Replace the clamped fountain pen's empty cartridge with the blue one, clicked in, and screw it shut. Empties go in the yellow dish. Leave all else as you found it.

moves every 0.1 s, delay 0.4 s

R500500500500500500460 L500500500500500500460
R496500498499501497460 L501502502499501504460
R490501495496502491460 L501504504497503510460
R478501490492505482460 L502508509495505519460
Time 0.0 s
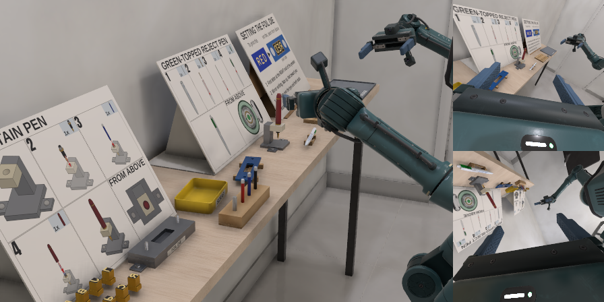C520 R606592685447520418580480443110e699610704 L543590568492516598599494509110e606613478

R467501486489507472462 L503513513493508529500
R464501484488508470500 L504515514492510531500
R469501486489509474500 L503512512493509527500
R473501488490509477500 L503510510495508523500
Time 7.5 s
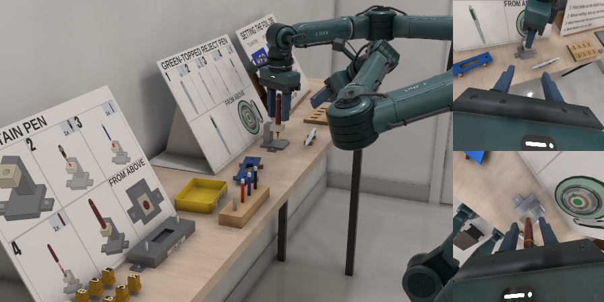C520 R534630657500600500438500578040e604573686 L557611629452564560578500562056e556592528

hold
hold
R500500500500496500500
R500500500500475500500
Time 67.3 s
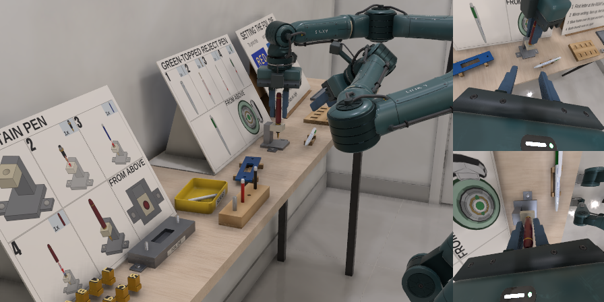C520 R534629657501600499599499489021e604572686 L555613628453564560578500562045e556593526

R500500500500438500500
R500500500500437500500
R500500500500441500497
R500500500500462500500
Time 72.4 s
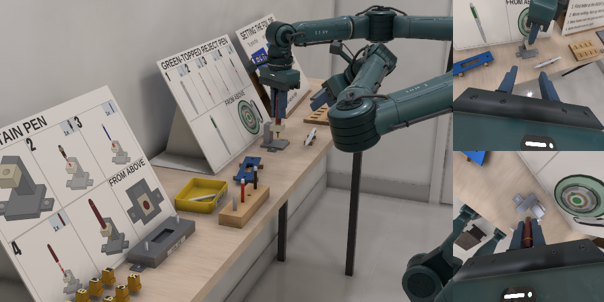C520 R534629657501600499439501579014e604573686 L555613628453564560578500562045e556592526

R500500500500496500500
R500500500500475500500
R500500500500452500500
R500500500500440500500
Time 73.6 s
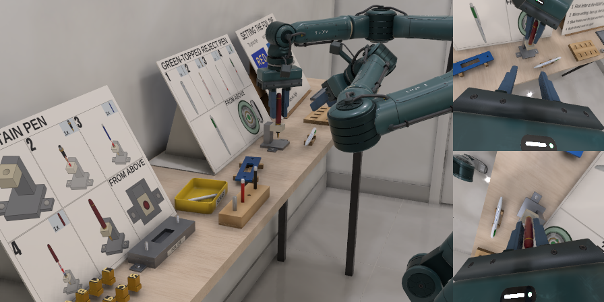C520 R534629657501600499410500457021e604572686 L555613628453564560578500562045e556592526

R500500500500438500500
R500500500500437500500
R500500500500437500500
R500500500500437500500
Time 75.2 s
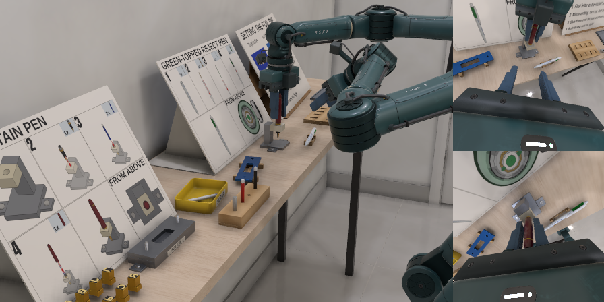C520 R534629657500600499562500578021e604572686 L555613628453564560578500562045e556592526

R500500500500485500497
hold
R500500500500500500497
hold
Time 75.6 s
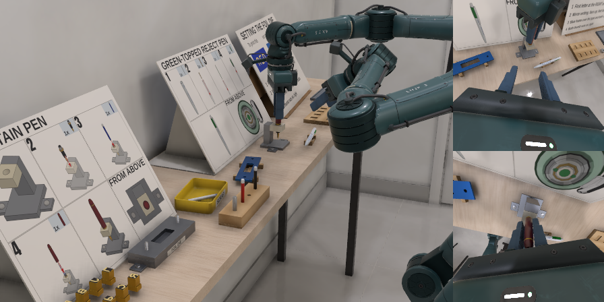C520 R534629657500600499483501598018e604572686 L555613628453564560578500562045e556592526

hold
R500500500500500500496
R500500500500500500509
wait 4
R500500500500525500500
R500500500500550500500
R500500500500562500500
R500500500500563500500
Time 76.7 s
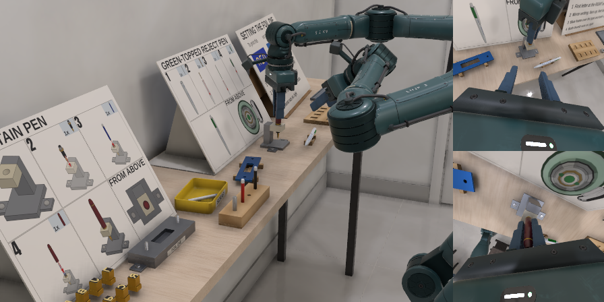C520 R534629657500600499477501597015e604572686 L555613628453564560578500562045e556592526

R500500500500563500500
R500500500500562500500
R500500500500562500500
R500500500500563500500
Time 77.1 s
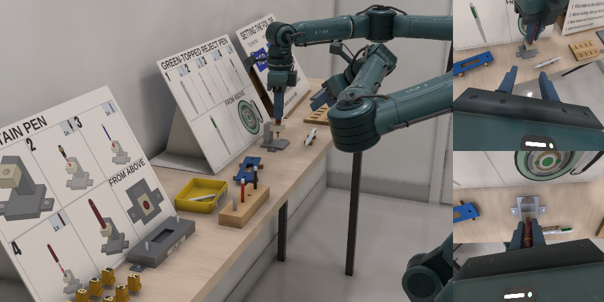C520 R534629657500600499533501594015e604572686 L555613628453564560578500562045e556592526

R500500500500563500500e500497500
R500500500500562500500 Le501503499
R500500500500562500500
R500500500500563500500
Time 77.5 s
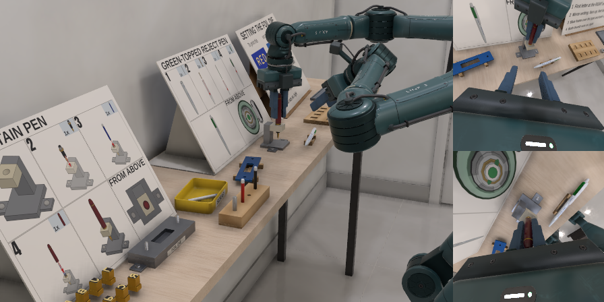C520 R534629657500600499594500533015e604572686 L555613628453564560578500562045e556592526

R500500500500563500500
R500500500500563500500
R500500500500562500500
R500500500500563500500
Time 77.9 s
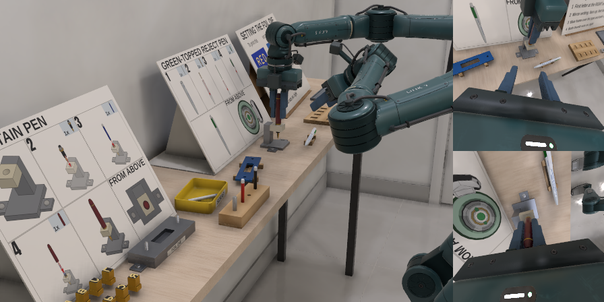C520 R534629657500600499585499447015e604572686 L555613628453564560578499562045e557593526

R500500500500563500500
R500500500500562500500
R500500500500562500500
R500500500500563500500e498496499
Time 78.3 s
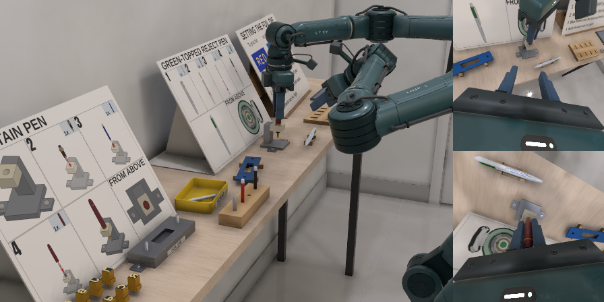C520 R534629657500600499510499401015e604572686 L555613628453564560578500562045e557593526

R500500500500563500500
R500500500500563500500
R500500500500563500500
R500500500500563500500
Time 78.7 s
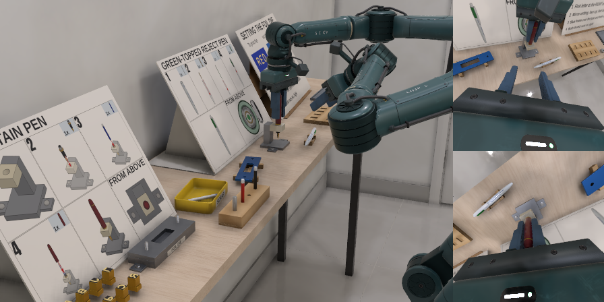C520 R534629657500600499429500430015e604573686 L555613628453564560578500562045e557593526

R500500500500562500500
R500500500500558500500
R500500500500538499500
R500501500500515500500
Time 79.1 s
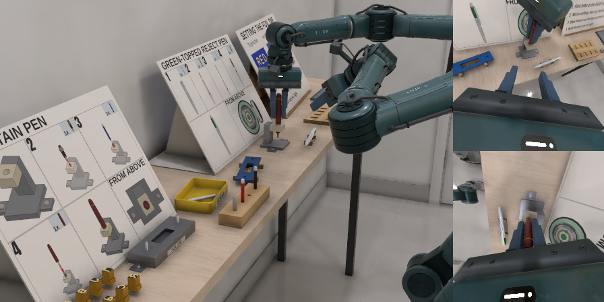C520 R534629657500600499401500513015e604572686 L555613628453564560578500562045e557593526

R500501500500503500500
hold
R500500500
R500499500
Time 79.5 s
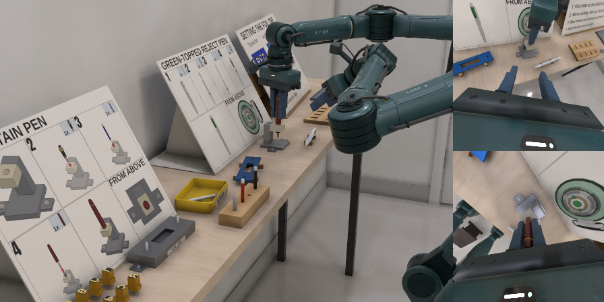C520 R534629657501600500437501578015e603572685 L555613628453564560578500562045e557593526

R500498500
hold
hold
R500498500500500500510
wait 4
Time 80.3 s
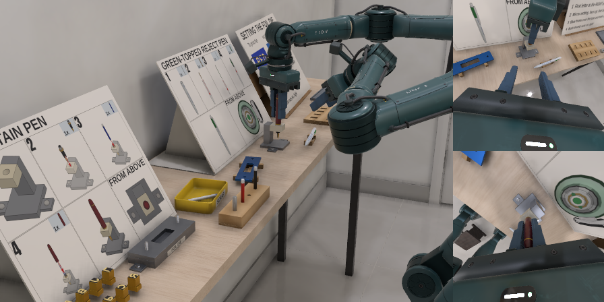C520 R534629657501600499439501579015e603572685 L555613628453564560578500562045e557593526

hold
R500494500500500500535
R500486500
R500474500
R501465500
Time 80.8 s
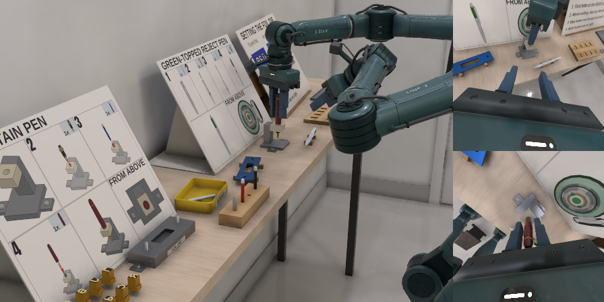C520 R534629657501600499439501579025e603572685 L555613628453564560578500562045e557593526

R502460499
R503463499500498502500
R505472500501492510500
R508482500503486517500
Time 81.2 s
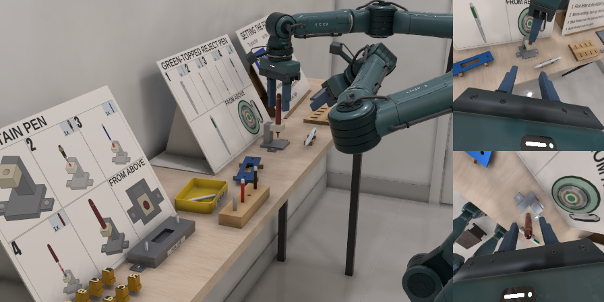C520 R534621657501600500439501579048e603569685 L555613628453564560578500562045e557593526

R510487500505484521500 L500500500
R510488499506483521500
R510488499507483521500
R511488499507485520500
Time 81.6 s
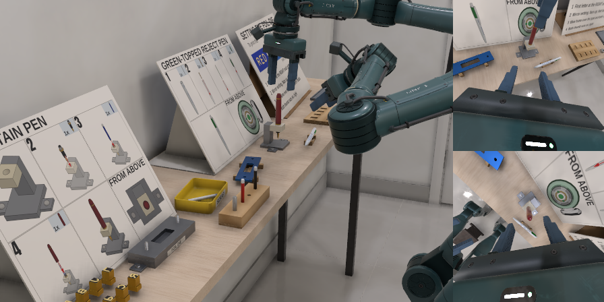C520 R536608657491600500433494574060e606562689 L555613628453564560578499562045e557593526

R509490498506488516500
R507493498505491511500
R503497499503495506500
hold
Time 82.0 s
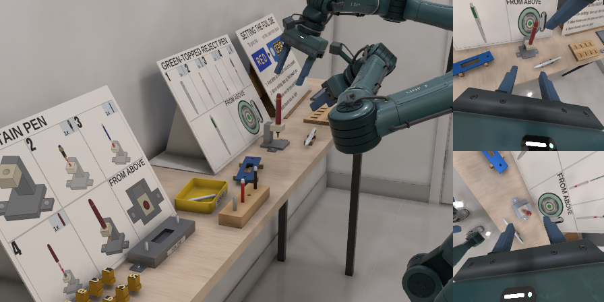C520 R540602657461592504424465555060e617561702 L555613627453564560578500562045e557593526

hold
hold
hold
hold
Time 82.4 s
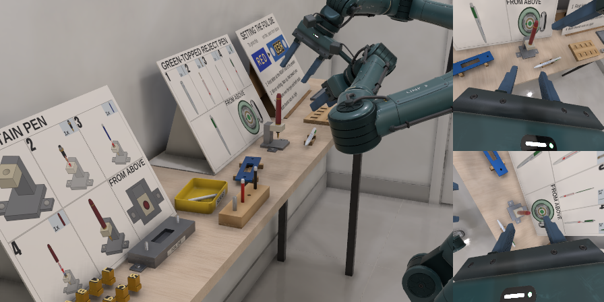C520 R543600656447585504425451544060e624561707 L555613627453564560578500562045e557593526

hold
hold
hold
hold
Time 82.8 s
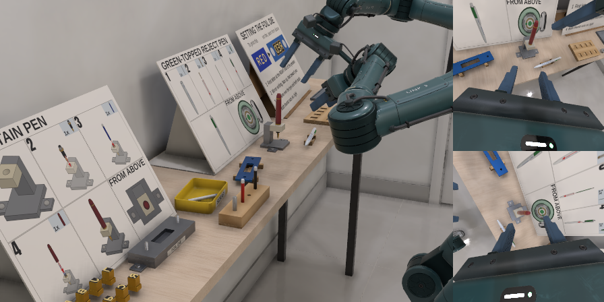C520 R543600656448585504425452544060e624561707 L555613627453564560578500562045e557593526

hold
hold
hold
hold
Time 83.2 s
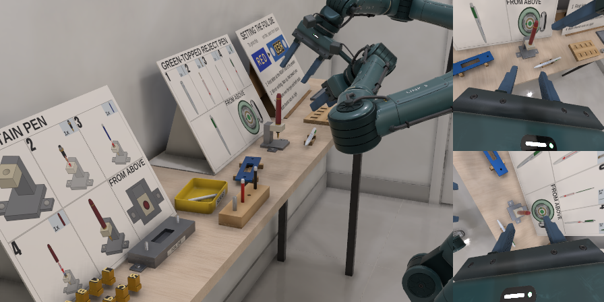C520 R543600656448585504425452545060e624561707 L555613628453564560578500562045e557593526

done
